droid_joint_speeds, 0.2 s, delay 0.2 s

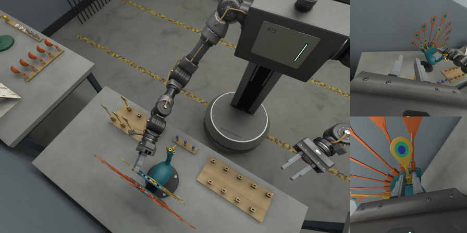R joints 40 20 -20 68 -6 -18 -93, 833 -309 198, 99 12 -12, -4 -55 -83, 18. L joints 97 58 -112 130 5 -43 -89, 596 192 346, 86 -46 -20, -47 -88 0, 30. Torso joints 692. Base. Camera 877 -59 1031, -36 -24 -90, -49 87 -4

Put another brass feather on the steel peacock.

[-0.31, 0.25, 0.02, 0.62, -0.06, -0.33, 0.06, 0.72, 0.00, 0.00, 0.00, -0.01, 0.00, 0.01, 0.00, 0.72, 0.000, 0.000, 0.000, 0.00]
